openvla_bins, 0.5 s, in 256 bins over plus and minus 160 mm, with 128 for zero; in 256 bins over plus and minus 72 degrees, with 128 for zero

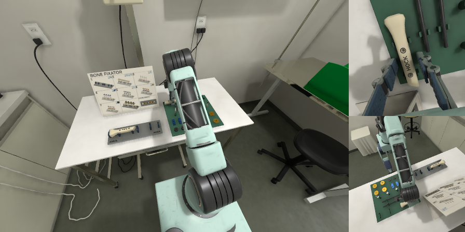R -19 -125 911, 1 65 76, 25 73 -63, 45. Base. Camera 1421, 0 -64 -76

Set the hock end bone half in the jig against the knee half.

128 128 128 128 128 128 0 128 128 128
